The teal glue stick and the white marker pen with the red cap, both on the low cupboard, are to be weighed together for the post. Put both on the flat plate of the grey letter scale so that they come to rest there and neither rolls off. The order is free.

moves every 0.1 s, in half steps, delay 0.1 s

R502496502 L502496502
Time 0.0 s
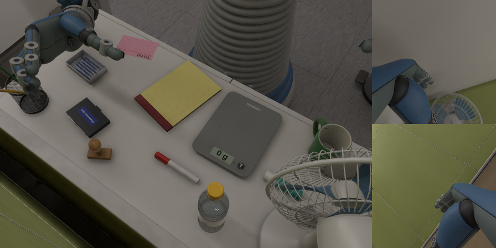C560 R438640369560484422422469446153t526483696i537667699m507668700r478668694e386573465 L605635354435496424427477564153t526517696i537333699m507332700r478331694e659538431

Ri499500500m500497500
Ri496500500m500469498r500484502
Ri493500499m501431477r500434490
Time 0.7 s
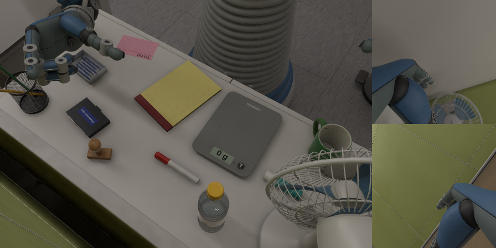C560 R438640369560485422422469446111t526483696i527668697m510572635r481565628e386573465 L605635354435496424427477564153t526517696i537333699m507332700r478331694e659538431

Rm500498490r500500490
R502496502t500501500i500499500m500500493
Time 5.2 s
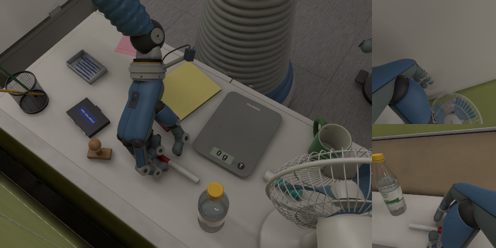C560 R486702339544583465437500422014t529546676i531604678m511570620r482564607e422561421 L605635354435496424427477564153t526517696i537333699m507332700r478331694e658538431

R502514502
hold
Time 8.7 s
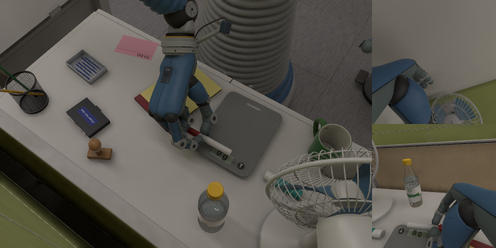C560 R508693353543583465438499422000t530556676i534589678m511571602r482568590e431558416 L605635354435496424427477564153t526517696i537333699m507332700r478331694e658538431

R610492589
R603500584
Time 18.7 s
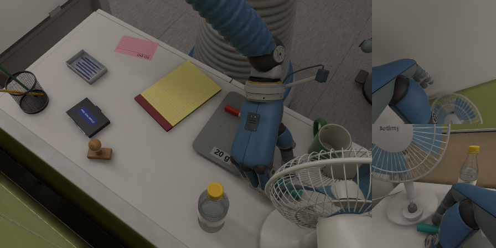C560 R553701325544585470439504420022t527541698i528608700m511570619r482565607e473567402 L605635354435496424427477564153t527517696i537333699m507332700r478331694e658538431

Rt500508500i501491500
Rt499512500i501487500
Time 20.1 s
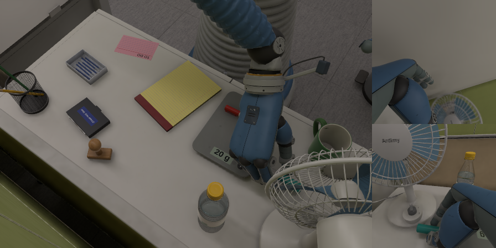C560 R552695327544585470439503421006t526551698i529595700m511570608r482566595e470563402 L605635354435496425427477565153t527517696i537333699m507332700r478331694e658538431

R435462592502496500500t501509498i501491498m500501496
R428472601502494500500t501510498i501490498m500501497r500502497
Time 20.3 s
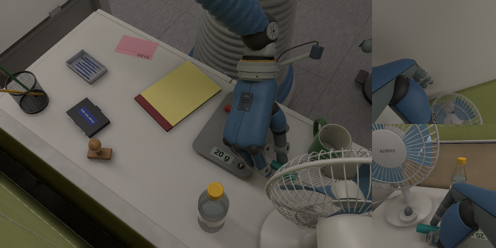C560 R547690333544585470440503420006t526551698i529595700m511570604r482566593e465559403 L605635354434496425427477565153t527517696i537333699m507332700r478331694e658538431

R424480604502494498500t501511497i502489497m500502498
R422486604502494498500t501512497i502487496r500502498
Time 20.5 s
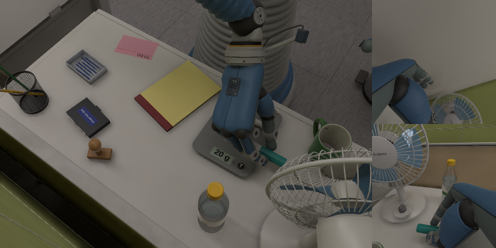C560 R541688342544585471441503419006t526551698i529595700m511571603r481568591e457557405 L605635354435496425427477565153t527517696i537333699m507332700r478331694e658538431

R427498595t501513497m500501499e421500528
R437512582e437514523
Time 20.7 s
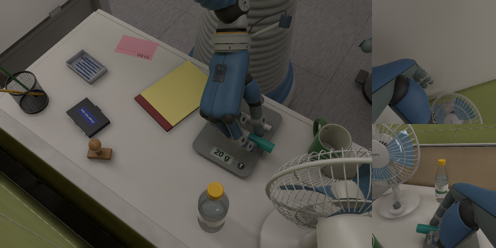C560 R535687351545584471442503419006t526551698i529595700m511572602r481569590e450555407 L605635354435496425427477565153t527517696i537333699m507332700r478331694e658538431

R456528561e460530516
R475540536
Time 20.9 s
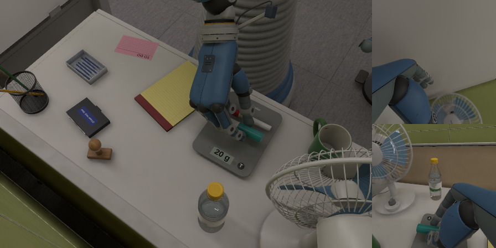C560 R530688357546584471442503418006t526551698i529595700m511572601r481569590e443555410 L605635354435496425427477565153t527517696i537333699m507332700r478331694e658538431

R490536518502498502500
Rt502511497i502489497
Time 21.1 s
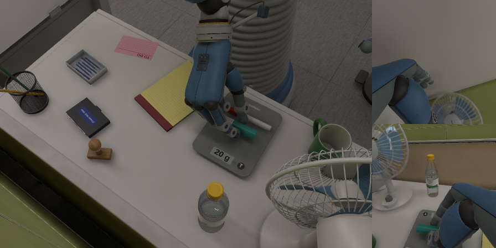C560 R527692360546584472443504418006t526551698i529595700m511572601r481569590e441558411 L605636354435496424427477564153t526517696i537333699m507332700r478331694e658538431

R500504502t502512497i502488497 L502494502
R501498504t502513497i502487496
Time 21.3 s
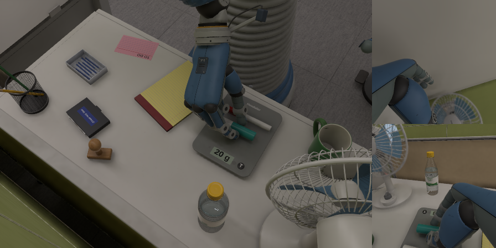C560 R527694360545585472443504418006t526551698i530595700m511572601r481569590e441560411 L605635354435496424427477564153t527517696i537333699m507332700r478331694e658538431

Rt501509498i501491497
Rt501505499i500494498
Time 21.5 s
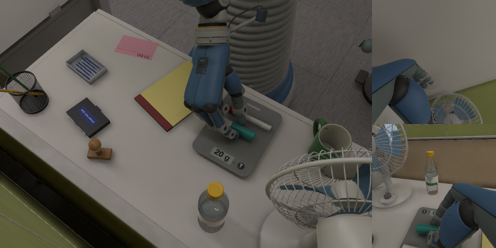C560 R527694360545585473443504418006t526551698i530595700m511572601r481569590e441560411 L605635354435496424427477564153t527517696i537333699m507332700r478331694e658538431

Rr500500501
Rm500500501
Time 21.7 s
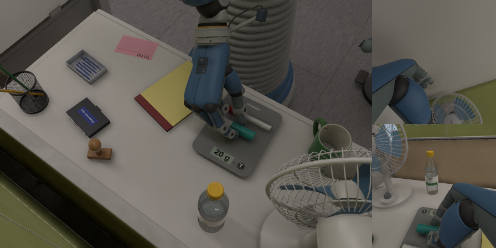C560 R527694360545585473443504418007t526551698i529595700m511572601r481569590e441560411 L605635354435496424427477564153t527517696i537333699m507332700r478331694e658538431

R502496502
R504494501
hold
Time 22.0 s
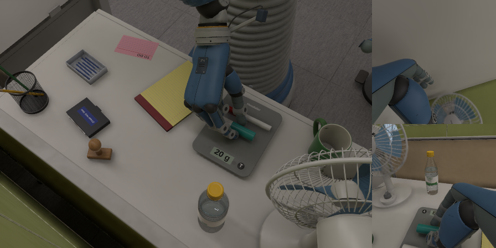C560 R527694360545585473443504418007t526551698i529595700m511572602r481569590e441560411 L605635354435496424427477564153t527517696i537333699m507332700r478331694e658538431

hold
hold
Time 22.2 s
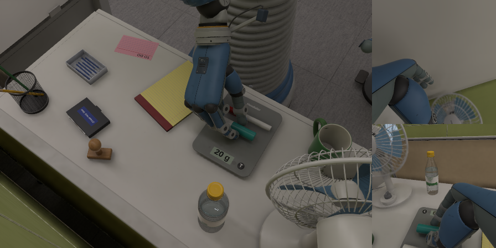C560 R527693360545585473443504418007t526551698i529595700m511572602r481569591e441560411 L605635354435496424427477564153t527517696i537333699m507332700r478331694e658538431

R498502500
R495508497
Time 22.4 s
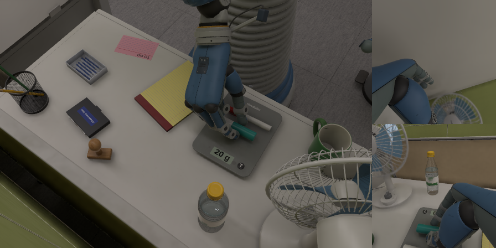C560 R528693360545585473443504418007t526551698i529595700m511572602r481569591e441560411 L605635354435496424427477564153t527517696i537333699m507332700r478331694e658538431

R495510493
R495510493
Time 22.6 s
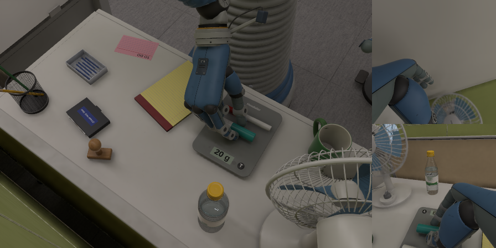C560 R527695360545585473443504418007t526551698i529595700m511572602r481569591e441560411 L605635354435496424427477564153t527517696i537333699m507332700r478331694e658538431

R497506494
R497504496
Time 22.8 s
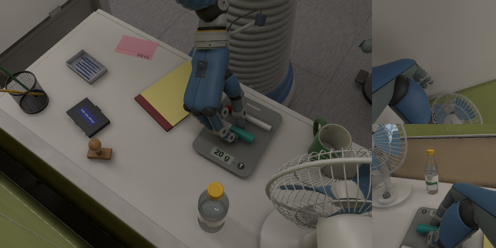C560 R527696359545585473443504418007t526551698i529595700m511572602r481569591e441561411 L605635354435496424427477564153t527517696i537333699m507332700r478331694e658538431

hold
R500498502498502500500
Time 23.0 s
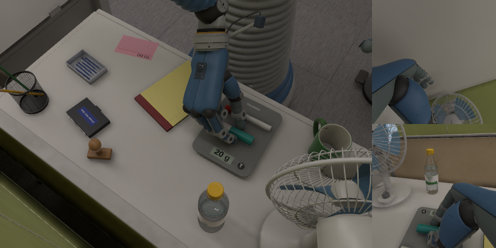C560 R526696358545585473443504418007t526551698i529595700m511572602r481569591e441561411 L605635354435496424427477564153t527517696i537333699m507332700r478331694e658538431

hold
hold
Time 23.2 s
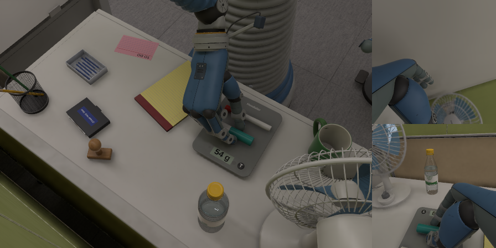C560 R526696358545585472443504418007t526551698i529595700m511572602r481569591e441561411 L605635354435496424427477564153t527517696i537333699m507332700r478331694e658538431

hold
Rt501505499i501496499
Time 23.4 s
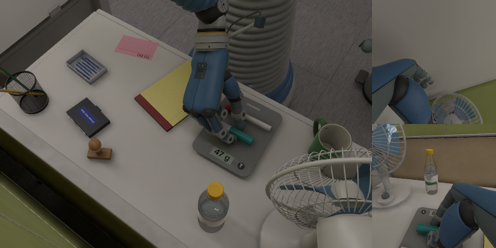C560 R526696358545585472442503418007t526551698i529595700m511572602r481569591e442562410 L605635354435496424427477564153t527517696i537333699m507332700r478331694e658538431

Rt500502500i500499500
Rt500499500i500501500
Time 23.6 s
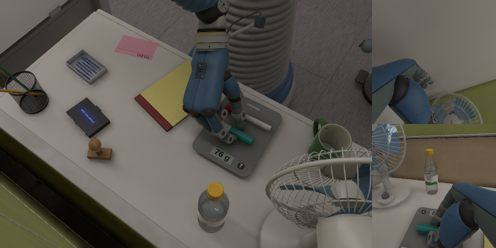C560 R526696358545585472442503418007t526551698i529596700m511572602r481569591e442562410 L605635354435496424427477564153t527517696i537333699m507332700r478331694e658538431

Rt500498500i500502500
R500498502t500496500i499503500
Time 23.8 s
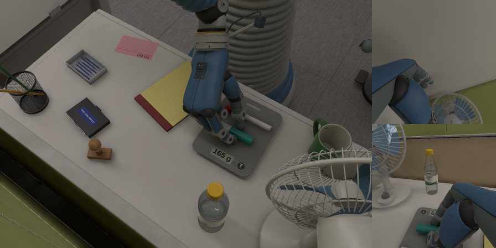C560 R526696358545585472442503418009t526550698i529597701m511572602r481569591e442562410 L605635354435496424427477564153t527517696i537333699m507332700r478331694e658538431

Rt500496500i499504500
Rt500491500i498511500m500498507r500497507
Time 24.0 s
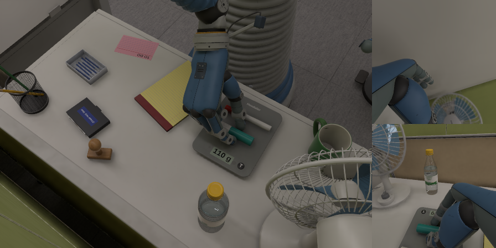C560 R526696358545585472442503418011t526548698i529598700m511572602r481569591e442562410 L605635354435496424427477564153t527517696i537333699m507332700r478331694e658538431

Ri498512499m500500507r500498508
Rt500496500i499511499m499499510r500499509
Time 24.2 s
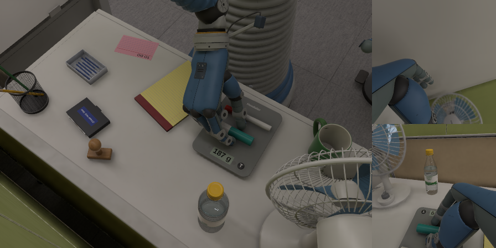C560 R526696358545585472442503418018t526543698i528603700m511571606r482567595e442562410 L605635354435496424427477564153t527517696i537333699m507332700r478331694e658538431

Rt500501499i499507499m499501506r500499508
R500494502r500498507
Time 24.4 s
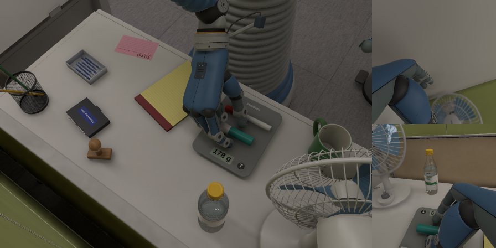C560 R526696358545585472442503418024t526540698i528610699m511571612r481567600e442562410 L605635354435496424427477564153t527517696i537333699m507332700r478331694e658538431

R502482502t500501500m500500504r500498505
R502462502i500499500m500500503
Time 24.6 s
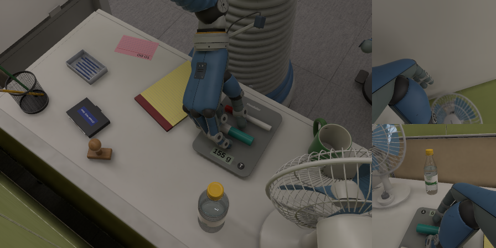C560 R526696358545585472442503418024t526542698i527613699m511571615r482565605e442562410 L605635354435496424427477564153t527517696i537333699m507332700r478331694e658538431

R502436502i500496501m500500503
R500412502m500500503
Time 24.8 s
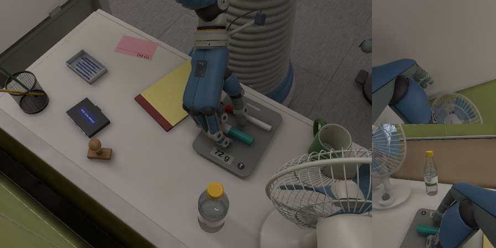C560 R526693358545585472442503418024t526542698i527612699m511571616r482564606e441560411 L605635354435496424427477564153t527517696i537333699m507332700r478331694e658538431

R500392502e470428518
R500378502i500498500m500499502e469416523
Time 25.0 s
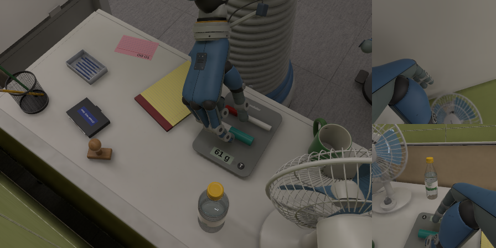C560 R526686358545585471442503419022t526542698i528610700m511571618r482564606e440556411 L605635354435496425427477565153t527517696i537333699m507332700r478331694e658538431

R502370502
R502370502
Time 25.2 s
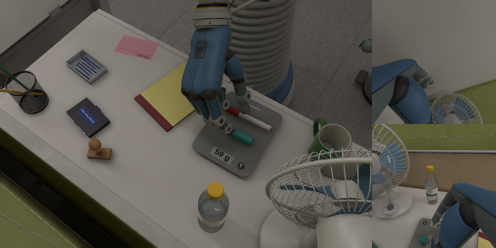C560 R526676358545585471442503419022t526542698i528609700m511570619r482564606e436549414 L605635354435496424427477565153t527517696i537333699m507332700r478331694e658538431

R502372502500498500500
R502378502
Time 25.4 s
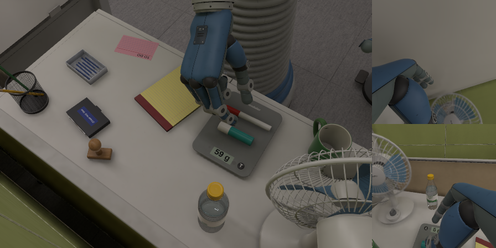C560 R526663358545585472442503418022t526542698i528609700m511570619r482564606e433537418 L605635354435496425427477565153t527517696i537333699m507332700r478331694e658538431

R502392502e479432533
R502412502
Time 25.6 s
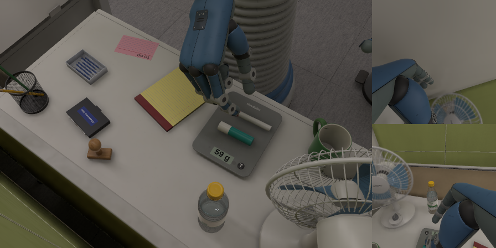C560 R526655358545585472442503418022t526542698i528609700m511570619r482564606e432533419 L605635354435496425427477565153t527517696i537333699m507332700r478331694e658538431

R502444502
hold
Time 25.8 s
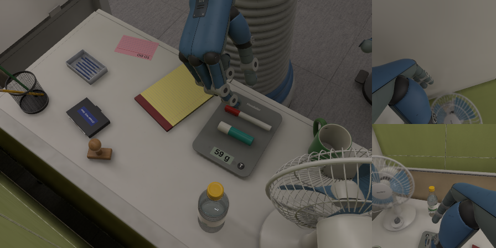C560 R526648358545585472443503418022t526542698i528609700m511570619r482564606e430528422 L605635354435496425427477565153t527517696i537333699m507332700r478331694e658538431

hold
hold
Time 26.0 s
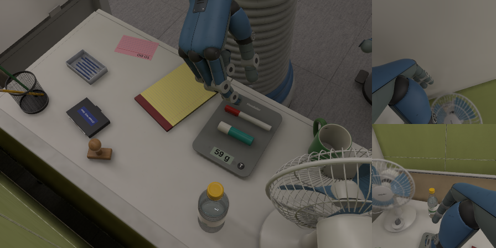C560 R526646358545585472443503418022t526542698i528609700m511570619r482564606e429526424 L605635354435496424427477564153t527517696i537333699m507332700r478331694e658538431

hold
hold
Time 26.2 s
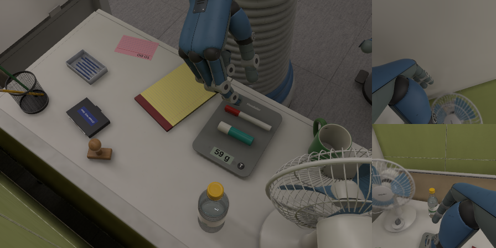C560 R526646358545585472443503418022t526542698i528609700m511570619r482564606e429526424 L605635354435496424427477564153t527517696i537333699m507332700r478331694e658538431

hold
hold
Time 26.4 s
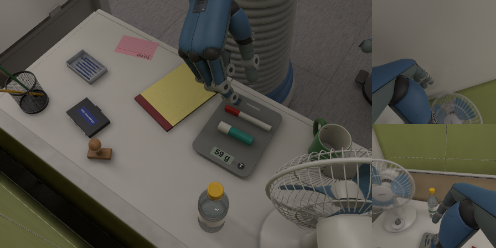C560 R526646358545585472443503418022t526542698i528609700m511570619r482564606e429526424 L605635354435496424427477564153t527517696i537333699m507332700r478331694e658538431

hold
hold
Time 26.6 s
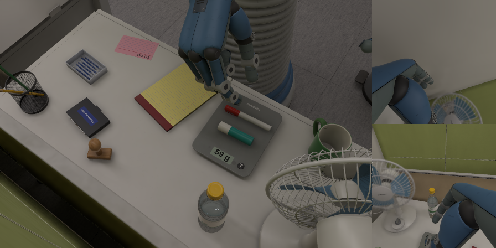C560 R526646358545585472443503418022t526542698i528609700m511570619r482564606e429526424 L605635354435496424427477564153t527517696i537333699m507332700r478331694e658538431

hold
hold
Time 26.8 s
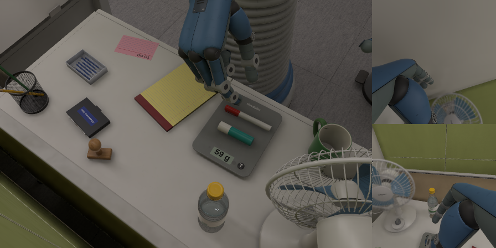C560 R526646358545585472443503418022t526542698i528609700m511570619r482564606e429526424 L605635354435496424427477564153t527517696i537333699m507332700r478331694e658538431

done
